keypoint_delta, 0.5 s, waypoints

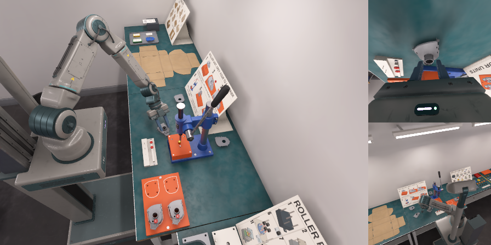R -87 850 665, 35 82 -46, 81 -2 58, 35. Camera 888, 2 77 64, 100 -2 0

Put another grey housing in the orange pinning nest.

R490516506551482509491484473
